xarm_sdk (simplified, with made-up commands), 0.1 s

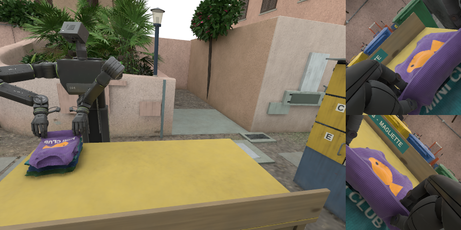R 459 -135 893, 27 8 -96, 92 29 28, 1, tips 16 32 104, 18 47 106, 6 45 106, -11 39 103, -23 40 92. L 438 13 892, 28 -1 -96, -96 4 -28, 2, tips 18 -32 104, 21 -48 106, 4 -46 106, -11 -40 102, -23 -41 92. Base. Camera 1374 327 1329, -92 22 -32, 21 98 7
right.set_servo_cartesian([458.7, -135.0, 892.8, 163.8, 0.2, 107.3])
right.set_gripper_position(14)
right.move_thumb(15.9, 31.8, 103.7)
right.move_index(18.4, 46.8, 106.3)
right.move_middle(6.4, 44.7, 106.1)
right.move_ring(-10.7, 39.2, 102.6)
right.move_little(-23.4, 40.1, 92.0)
left.set_servo_cartesian([438.3, 12.5, 891.7, -164.0, 0.0, -92.7])
left.set_gripper_position(22)
left.move_thumb(17.6, -32.4, 103.7)
left.move_index(21.0, -48.4, 106.3)
left.move_middle(3.8, -45.8, 105.7)
left.move_ring(-10.9, -40.0, 102.4)
left.move_little(-22.9, -40.7, 91.7)
base.move(0.0, 0.0, 0.0)

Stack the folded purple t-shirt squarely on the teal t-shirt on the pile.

right.set_servo_cartesian([446.9, -136.4, 880.3, 163.1, 0.0, 107.3])
right.set_gripper_position(0)
right.move_thumb(17.3, 64.4, 85.2)
right.move_index(15.8, 24.2, 94.9)
right.move_middle(4.0, 31.6, 98.9)
right.move_ring(-10.5, 38.5, 102.3)
right.move_little(-23.3, 40.4, 92.0)
left.set_servo_cartesian([427.2, 11.8, 880.3, -163.2, 0.3, -92.6])
left.set_gripper_position(0)
left.move_thumb(16.6, -59.3, 89.7)
left.move_index(16.0, -30.5, 98.6)
left.move_middle(4.1, -36.5, 101.1)
left.move_ring(-10.8, -39.5, 102.2)
base.move(0.0, 0.2, 0.0)
